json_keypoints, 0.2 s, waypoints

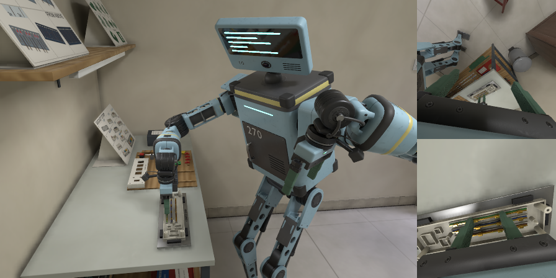R 496 -117 37, 0 -1 -100, -41 -91 0, 54. L 340 401 363, 5 -25 -97, 98 18 0, 110. Base. Camera 881 819 715, -49 -79 -35, -85 52 2
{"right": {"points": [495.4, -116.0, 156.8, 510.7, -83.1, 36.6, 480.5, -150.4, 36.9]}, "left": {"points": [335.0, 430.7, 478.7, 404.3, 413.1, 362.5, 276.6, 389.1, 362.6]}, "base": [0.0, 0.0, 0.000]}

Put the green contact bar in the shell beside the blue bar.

{"right": {"points": [495.3, -116.0, 155.8, 513.6, -76.4, 35.5, 477.3, -157.4, 36.1]}, "left": {"points": [335.3, 430.7, 478.7, 404.7, 413.1, 362.5, 276.9, 389.1, 362.6]}, "base": [0.1, 0.1, 0.000]}
